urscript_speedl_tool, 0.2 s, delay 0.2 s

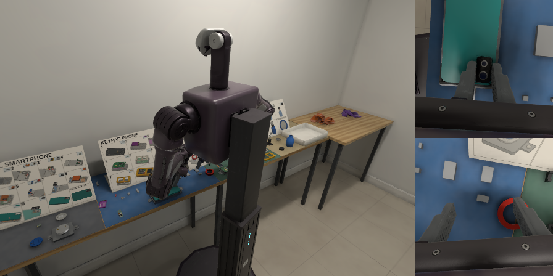R -10 782 1182, -30 91 27, 66 0 75, 75. L -175 826 1042, -35 91 -24, -56 0 83, 19. Base. Camera 1667, 1 45 89, 100 -2 0

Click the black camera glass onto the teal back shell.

speedl(in_tool([0.000, 0.000, 0.000, 0.00, 0.00, 0.00]), a=5) # right
rq_move(81) # right
speedl(in_tool([0.003, 0.003, -0.002, 0.00, 0.00, 0.00]), a=5) # left
rq_move(223) # left
set_base([0.000, 0.000, 0.00])
